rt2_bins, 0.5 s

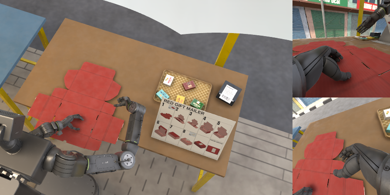R 557 -243 932, -22 83 -51, 89 -4 -46, 41, tips 12 13 104, 18 66 105, 3 66 105, -11 67 102, -23 68 92. L 389 -58 818, 19 -71 -68, -96 0 -28, 48, tips 16 -10 104, 18 -70 106, 3 -70 105, -9 -72 102, -23 -73 92. Base. Camera -138 -606 2533, 44 12 -89, 34 -94 4

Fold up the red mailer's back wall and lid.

0 135 127 145 171 164 110 92 128 123 128 128 132 128 128 132 128 128 132 128 128 133 128 125 127 126 127 65 128 94 125 129 128 128 128 128 128 128 128 127 128 128 128 129 127 128 128 128
